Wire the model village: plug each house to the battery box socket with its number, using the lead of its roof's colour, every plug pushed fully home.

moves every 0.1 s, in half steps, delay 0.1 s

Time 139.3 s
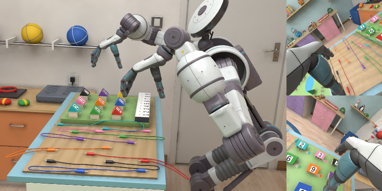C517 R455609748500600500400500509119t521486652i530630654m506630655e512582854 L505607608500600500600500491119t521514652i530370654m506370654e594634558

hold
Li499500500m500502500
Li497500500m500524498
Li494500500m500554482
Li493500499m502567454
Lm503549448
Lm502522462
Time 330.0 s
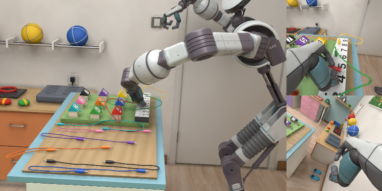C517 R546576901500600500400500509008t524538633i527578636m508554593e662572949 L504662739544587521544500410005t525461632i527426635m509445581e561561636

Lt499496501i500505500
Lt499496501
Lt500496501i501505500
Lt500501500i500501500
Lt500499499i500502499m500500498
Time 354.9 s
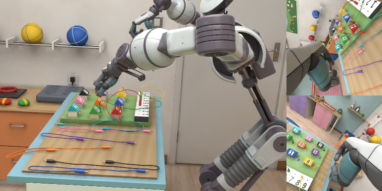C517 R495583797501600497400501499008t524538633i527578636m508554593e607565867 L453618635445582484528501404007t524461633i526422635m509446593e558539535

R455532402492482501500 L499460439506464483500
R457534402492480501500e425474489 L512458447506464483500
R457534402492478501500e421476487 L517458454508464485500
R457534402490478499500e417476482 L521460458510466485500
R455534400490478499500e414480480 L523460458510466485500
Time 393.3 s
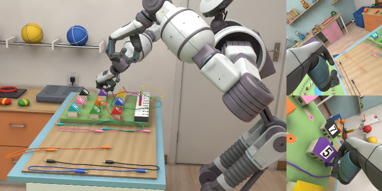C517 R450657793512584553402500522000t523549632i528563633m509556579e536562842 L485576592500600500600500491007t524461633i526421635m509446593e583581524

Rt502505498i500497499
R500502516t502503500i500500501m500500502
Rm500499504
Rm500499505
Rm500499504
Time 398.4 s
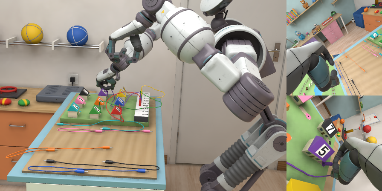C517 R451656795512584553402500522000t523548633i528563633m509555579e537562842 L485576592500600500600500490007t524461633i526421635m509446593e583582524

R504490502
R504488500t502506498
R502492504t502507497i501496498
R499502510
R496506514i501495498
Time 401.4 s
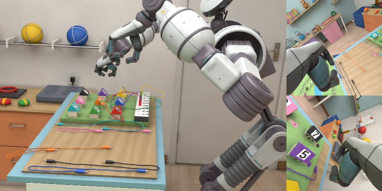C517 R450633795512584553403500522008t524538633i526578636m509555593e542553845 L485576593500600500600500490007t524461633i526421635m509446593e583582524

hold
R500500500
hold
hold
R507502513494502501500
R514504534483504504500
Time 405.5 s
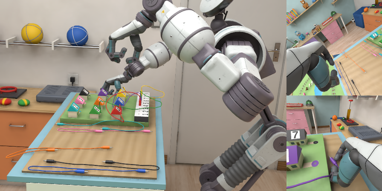C517 R451674808476588458413500550007t524538633i526577636m509555593e581579864 L485576593500600500600500490007t524461633i526421635m509446593e582582524

R500504500t500503500i501495500
Rt500502500i501495500
Rt500502500i501495500
Rt500503500i500499500
Rt499500500i500498499
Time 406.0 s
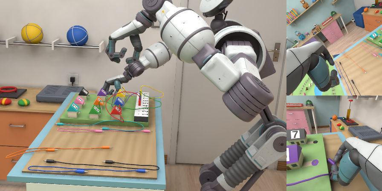C517 R451674808476588458413500550002t525541633i527572636m509555593e581579864 L485576593500600500600500490007t524461633i526421635m509446593e582582524

Rt500503499i501496498m500500497
Ri501495498m500499496
hold
Rt499503499m500500496
Rm500500496
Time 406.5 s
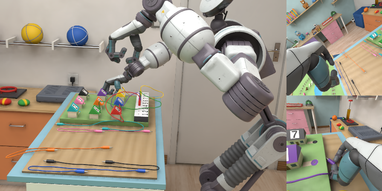C517 R451674808476588458413500550000t525542633i527571636m509554589e581579864 L485576593500600500600500490007t524461633i526421635m509446593e582582524

Ri500496498m500500496
Rm500500496
hold
Ri501496498m500500497
Rm500501497
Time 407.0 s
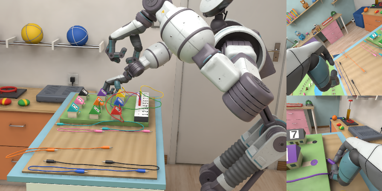C517 R451674808476588458413500550000t525542633i527570635m509554583e581579864 L485576593500600500600500490007t524461633i526421635m509446593e582582524

hold
hold
hold
hold
hold
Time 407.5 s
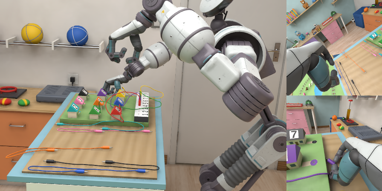C517 R451674808476588458413500550000t525543633i527570635m509555581e581579864 L485576593500600500600500490007t524461633i526421635m509446593e582582524

hold
R500496500t500505498i501494497
R500488500t500507497i501492496
R500478500m500500499
R500468500i501493497
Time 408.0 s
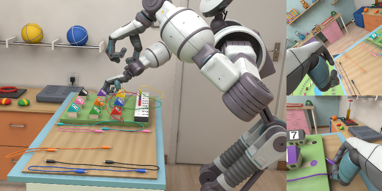C517 R451672808476588458413500550000t524543632i527570635m509555580e582578864 L485576593500600500600500490007t524461633i526421635m509446593e582582524

R500452500m500501498e510478503
R500434498502498498500t501507497i501492496
R500416500509496495500
R504406498513496493500
R519400494517496492500t501507497i501495498
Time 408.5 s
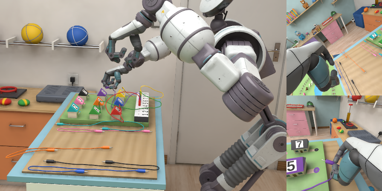C517 R451655808479590462413500549000t524544632i528566634m509556579e586573865 L485576593500600500600500490007t524461633i526421635m509446593e582582524

R538406484520494488500
R556424466522492486500
R563442445524492487500e502480500
R543448424526492487500e462470494
R514442411528490485500
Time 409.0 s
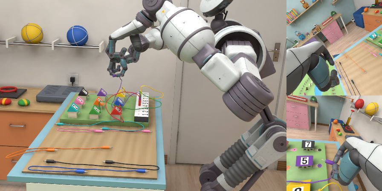C517 R464636799489597479410499544000t524545633i528566634m509556579e588567865 L485576593500600500600500490007t524461633i526421635m509446593e582582524

R495440405530490483500
R485438402530490485500
R485438402532492486500e371438449
R485436402532490486500e369426434
R485436404532490486500
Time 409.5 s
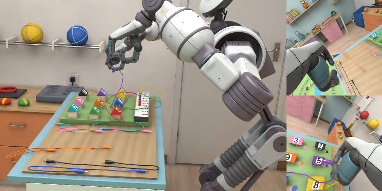C517 R463621776502600504407500536000t524545633i528566634m509556579e559554855 L485576593500600499600500490007t524461633i526421635m509446593e582582524

R482440413532490488500
R478478467531492490500
R474516529531492490500e463484472
R477546578529492489500e496506500
R483554593527492491500t501505498i500497499e511510511
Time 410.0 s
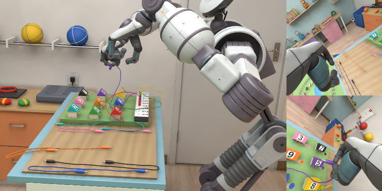C517 R457618773510594532404500529000t524545632i528566634m509556579e542546844 L485576592500600500600500490007t524461633i526421635m509446593e582582524

R489560595525492493500t501506498i500496499e518522518
R488560589523494495500i501495498e518524518
R489570581521494496500t501507497i501494497e513526514
R490582567519494496500i501493497
R495588546514496498500t502507497
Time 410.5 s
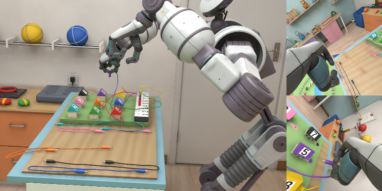C517 R455634796513586550403501524000t523546632i528565635m509556579e545552847 L485576593500600500600500490007t524461633i526421635m509446593e582582524

R497590526508498499500e483536494
R499580508504498500500e483530494
R500568502i501494497e487528494
R500552498t502508497e490522497
R502538498t501506498i501495498e491516495
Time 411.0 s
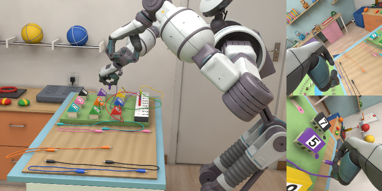C517 R454653799513584553403501523000t523546633i528565635m509556579e542560846 L485576593500600500600500490007t524461633i526421635m509446593e582582524

R500520498t501504499i500497499
Rm500499501
R500500500i501496498
Rm500499502
hold
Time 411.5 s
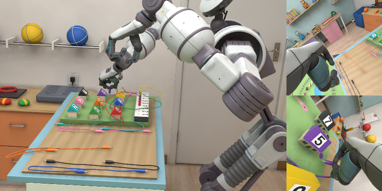C517 R454656799513584553403500523000t523546633i528565636m509555580e541561845 L485576593500600500600500490007t524461633i526421635m509446593e582582524

R496502502
R488504501
R480508500
R476510499
R480510500
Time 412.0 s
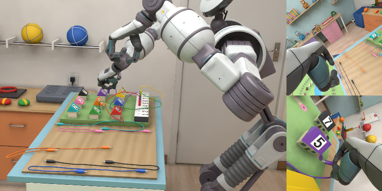C517 R451657799513584553403500523000t523546633i528565636m509555581e539561844 L485576593500600500600500490007t524461633i526421635m509446593e583582524

R486510502
R493508505
R497508508
R497506506500500502500
R498506500
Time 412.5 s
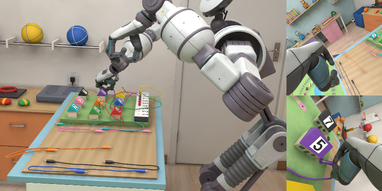C517 R449659800513584553403500523000t523546633i528565636m509555581e538563843 L485576593500600500600500490007t524461633i526421635m509446593e582582524

R498504496
R500502496
R500498496
R501496494e495490495
R499494492e495490495
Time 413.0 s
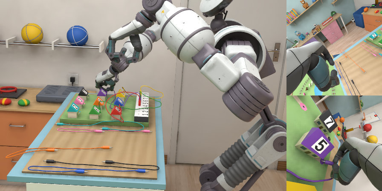C517 R449660799512584553403500523000t523546633i528565636m509555581e537562843 L485576593500600500600500490007t524461633i526421635m509446593e582582524

R499494490
R499494488
R501496488
R501496488
R499496488
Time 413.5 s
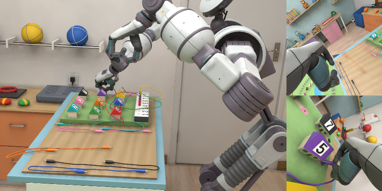C517 R449658797512584553403500523000t523546633i528565636m509555581e536562842 L485576593500600500600500490007t524461633i526421635m509446593e582582524

R500496486
R500496486
R500498486
R500498486
R500498486
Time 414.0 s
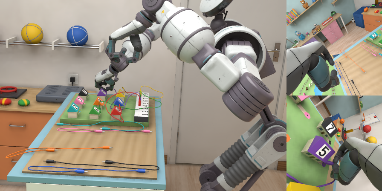C517 R449657793512584553403500523000t523546633i528565636m509555581e534562840 L485576593500600500600500490007t524461633i526421635m509446593e582582524

R500498486
R499500490
hold
hold
R500500498
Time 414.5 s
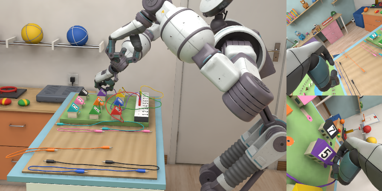C517 R448657791512584553403500523000t523545633i528565636m509555581e533562839 L485576593500600500600500490007t524461633i526421635m509446593e582582524

hold
hold
hold
hold
R500500498
hold
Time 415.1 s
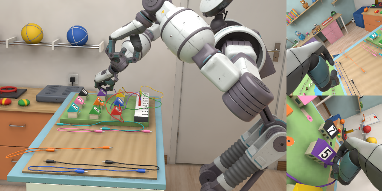C517 R448657791512584553403500523000t523545633i528566636m509555581e533562839 L485576593500600500600500490007t524461633i526421635m509446593e582582524

hold
hold
R500490500e502488500
R500480504
R498478516
R501490528
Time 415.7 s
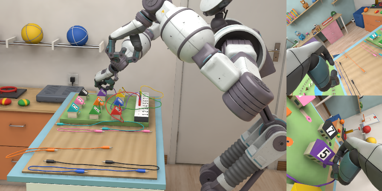C517 R448655791512584553403499523000t523545634i528565636m509555581e534560840 L485576593500600500600500490007t524461633i526421635m509446593e583581524

R500494532
R501496528
R500500516
hold
hold
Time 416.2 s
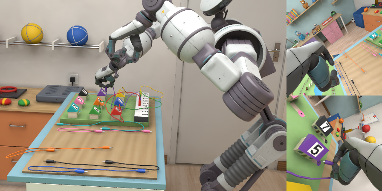C517 R448654798512584553403500523000t523546634i528565636m509555581e537560843 L485576593500600500600500490007t524461633i526421635m509446593e583582524

hold
hold
hold
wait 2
R502500502
hold
